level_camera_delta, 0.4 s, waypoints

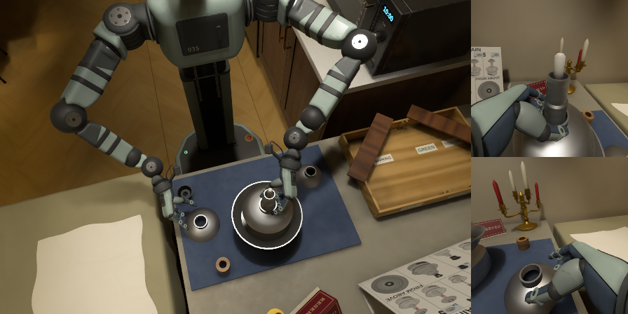R -190 1042 343, 76 61 -22, -28 1 -96, 49, tips 13 -3 104, 13 79 107, 5 37 63, -9 34 56. L 62 907 334, -68 64 -37, -48 0 87, 30, tips 12 -10 105, 13 -68 105, 5 -38 53, -8 -36 47. Base. Camera 1113, -3 88 47, 100 4 0

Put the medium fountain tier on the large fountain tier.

R530523491500500500494t500506500i500501498m500500500r500500499 L501529500500500500484t502485498i501516498m500500500r500501501 B500500500
